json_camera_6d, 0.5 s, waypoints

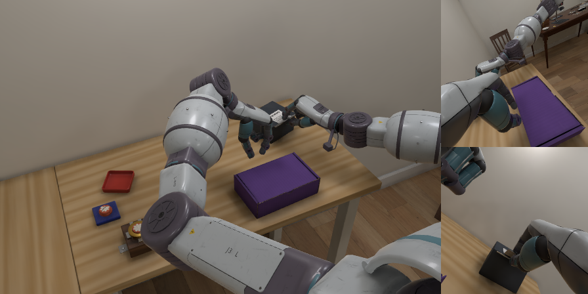R 228 -92 1401, -45 23 86, -49 -87 -3, 0, tips 22 54 153, 24 71 155, 9 54 82. L 105 10 1225, 9 86 50, -89 29 -34, 5, tips 21 -40 154, 24 -77 155, 8 -55 93. Base. Camera 1716, -3 -77 -64
{"right": {"position": [0.228, -0.092, 1.401], "rotation": [-0.746, 0.436, -0.503, -0.490, -0.871, -0.028], "gripper": 0.000, "thumb": [0.022, 0.054, 0.153], "index": [0.024, 0.071, 0.155], "middle": [0.009, 0.054, 0.082]}, "left": {"position": [0.105, 0.010, 1.225], "rotation": [0.442, 0.417, -0.794, -0.893, 0.291, -0.344], "gripper": 0.005, "thumb": [0.021, -0.040, 0.154], "index": [0.024, -0.077, 0.155], "middle": [0.008, -0.055, 0.093]}, "base": [0.000, 0.000, 0.000]}

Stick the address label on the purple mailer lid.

{"right": {"position": [0.228, -0.127, 1.371], "rotation": [-0.745, 0.437, -0.504, -0.491, -0.871, -0.029], "gripper": 0.000, "thumb": [0.023, 0.062, 0.150], "index": [0.026, 0.061, 0.152], "middle": [0.009, 0.056, 0.078]}, "left": {"position": [0.105, 0.010, 1.225], "rotation": [0.442, 0.418, -0.794, -0.893, 0.292, -0.344], "gripper": 0.006, "thumb": [0.021, -0.038, 0.153], "index": [0.024, -0.077, 0.155], "middle": [0.009, -0.055, 0.093]}, "base": [0.000, 0.000, 0.000]}
